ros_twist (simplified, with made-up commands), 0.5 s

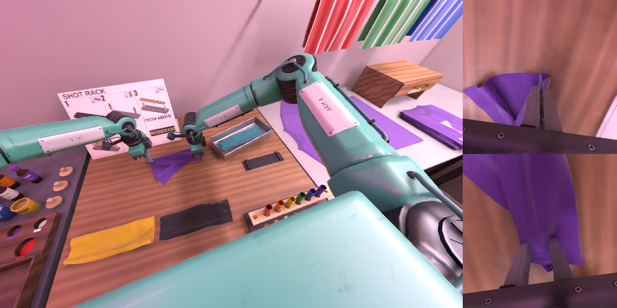R 632 -34 837, 14 6 -99, 99 -6 14, 25. L 651 170 867, 0 -7 -100, 100 -5 0, 2. Base. Camera 129 -26 1417, 60 -22 -77, -35 -94 0

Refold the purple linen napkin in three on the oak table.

right_twist: {linear: {x: -0.017, y: -0.003, z: 0.000}, angular: {x: 0.00, y: 0.00, z: 0.00}}
right_gripper: {position: 0.025}
left_twist: {linear: {x: 0.000, y: 0.000, z: 0.000}, angular: {x: 0.00, y: 0.00, z: 0.00}}
left_gripper: {position: 0.003}
cmd_vel: {linear: {x: 0.000, y: 0.000}, angular: {z: 0.000}}
